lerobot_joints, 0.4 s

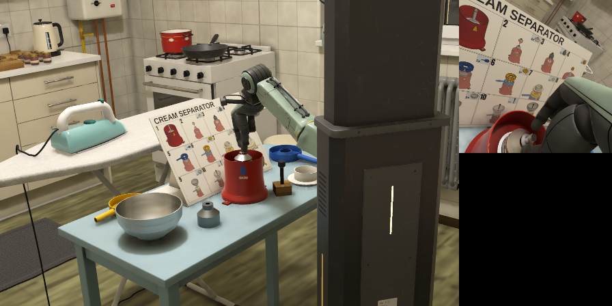R joints -27 -6 126 -15 -86 23, 482 162 172, 1 0 -100, 100 1 1, 13, tips 20 34 148, 20 80 150, 9 53 80, -13 50 71. Torso joints 694. Base. Camera -1189 544 723, 93 -19 -32, -22 -98 -5
{"j1.pos": -26.8, "j2.pos": -5.5, "j3.pos": 126.2, "j4.pos": -15.5, "j5.pos": -86.4, "j6.pos": 22.5, "grip.pos": 12, "thumb_x.pos": 20.0, "thumb_y.pos": 33.7, "thumb_z.pos": 148.5, "index_x.pos": 20.2, "index_y.pos": 79.8, "index_z.pos": 149.8, "middle_x.pos": 8.6, "middle_y.pos": 52.6, "middle_z.pos": 79.8, "ring_x.pos": -13.4, "ring_y.pos": 50.2, "ring_z.pos": 71.3, "t1.pos": 694.0, "forward.pos": 0.0, "left.pos": 0.0, "turn_left.pos": 0.0}

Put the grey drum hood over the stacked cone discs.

{"j1.pos": -35.8, "j2.pos": -3.2, "j3.pos": 133.7, "j4.pos": -21.6, "j5.pos": -99.0, "j6.pos": 27.9, "grip.pos": 28, "thumb_x.pos": 20.0, "thumb_y.pos": 21.1, "thumb_z.pos": 148.5, "index_x.pos": 19.2, "index_y.pos": 91.8, "index_z.pos": 149.8, "middle_x.pos": 8.4, "middle_y.pos": 52.3, "middle_z.pos": 89.1, "ring_x.pos": -13.4, "ring_y.pos": 48.8, "ring_z.pos": 78.8, "t1.pos": 694.0, "forward.pos": 0.1, "left.pos": 0.0, "turn_left.pos": 0.0}
